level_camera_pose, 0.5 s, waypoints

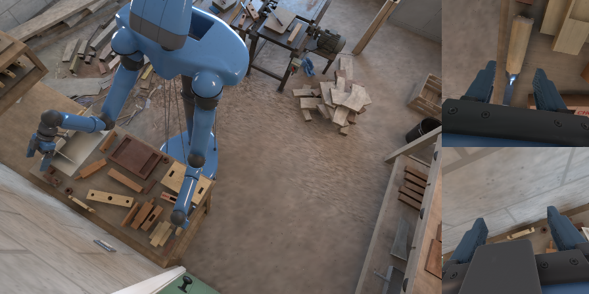R -755 1101 384, -46 62 -63, -77 8 63, 94. L -149 1556 175, 0 100 -1, -86 0 51, 57. Base. Camera 2443, 5 92 39, 100 -5 0
R311775346454562437423508563094 L463889294500600499414500551057 B500500500

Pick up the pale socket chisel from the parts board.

L463904294500600500414500552057
